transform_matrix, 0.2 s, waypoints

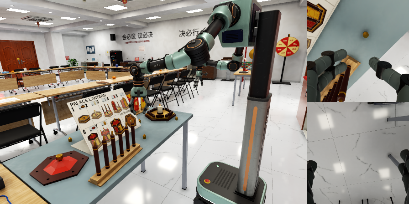R 454 -319 924, 0 0 -100, 0 100 0, 126, tips 0 -75 146, 12 74 147, -12 74 147. L 388 590 930, 2 2 -100, -74 -67 -3, 34, tips 0 26 145, 12 -25 147, -12 -25 147. Base. Camera -269 1244 1249, 62 -74 -28, -77 -64 -3
right matrix: -1.000 0.000 -0.002 0.454 0.000 1.000 0.000 -0.319 0.002 0.000 -1.000 0.924; gripper: 0.126; thumb: 0.000 -0.075 0.146; index: 0.012 0.074 0.147; middle: -0.012 0.074 0.147
left matrix: 0.671 -0.741 0.018 0.388 -0.741 -0.671 0.022 0.590 -0.004 -0.028 -1.000 0.930; gripper: 0.034; thumb: 0.000 0.026 0.145; index: 0.012 -0.025 0.147; middle: -0.012 -0.025 0.147
base: 0.000 0.000 0.000

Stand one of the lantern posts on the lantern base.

right matrix: -1.000 0.000 -0.001 0.454 0.000 1.000 0.000 -0.319 0.001 0.000 -1.000 0.924
left matrix: 0.533 -0.845 0.047 0.344 -0.846 -0.532 0.031 0.677 -0.001 -0.056 -0.998 0.949; middle: -0.012 -0.025 0.146
